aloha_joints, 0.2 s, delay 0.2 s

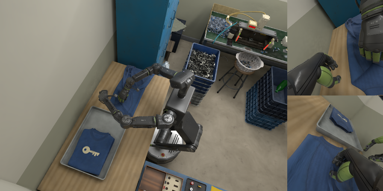R joints 74 18 -84 81 87 -53 -22, 499 59 837, 0 0 -100, 18 98 0, 22, tips 15 28 125, 21 66 126, 4 65 125, -13 66 122, -28 68 109. L joints 86 31 -87 58 107 -57 -35, 641 154 911, 1 0 -100, -56 83 0, 26, tips 15 -26 124, 21 -68 125, 4 -67 126, -13 -68 121, -28 -70 109. Torso joints 373. Base. Camera 50 928 2490, 16 -52 -84, -90 -42 9
[1.506, 0.541, -1.520, 1.018, 1.865, -0.995, -0.615, 0.27, 0.015, -0.026, 0.124, 0.021, -0.068, 0.125, 0.004, -0.067, 0.126, -0.013, -0.068, 0.121, -0.028, -0.070, 0.109, 1.285, 0.311, -1.459, 1.406, 1.520, -0.930, -0.380, 0.23, 0.015, 0.028, 0.125, 0.021, 0.066, 0.126, 0.004, 0.065, 0.125, -0.013, 0.066, 0.122, -0.028, 0.068, 0.109, 0.373, 0.000, 0.000, 0.000]

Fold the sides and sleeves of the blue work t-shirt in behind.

[1.506, 0.541, -1.520, 1.018, 1.866, -0.995, -0.616, 0.27, 0.015, -0.026, 0.124, 0.021, -0.068, 0.125, 0.004, -0.067, 0.125, -0.013, -0.068, 0.121, -0.027, -0.070, 0.109, 1.263, 0.306, -1.465, 1.391, 1.508, -0.914, -0.394, 0.23, 0.015, 0.028, 0.125, 0.021, 0.066, 0.126, 0.004, 0.065, 0.125, -0.013, 0.066, 0.122, -0.028, 0.069, 0.109, 0.373, 0.000, 0.000, 0.000]
